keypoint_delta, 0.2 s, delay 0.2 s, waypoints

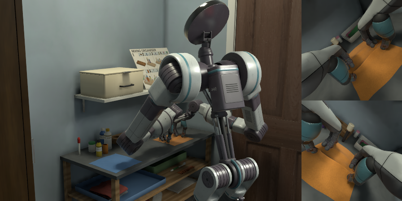R 209 698 2356, 1 100 0, -81 0 58, 23, tips 21 36 153, 30 79 154, 6 80 154. L 107 698 2243, 0 100 0, 53 0 -85, 24, tips 22 -36 153, 30 -80 154, 6 -81 154. Base. Camera 718, 0 19 98, 100 0 0

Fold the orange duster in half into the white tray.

R500505500504499497497499503t500500500i500501501m500500500 L500504501495500505504500491t500493498i500504499m500502499 B500500500
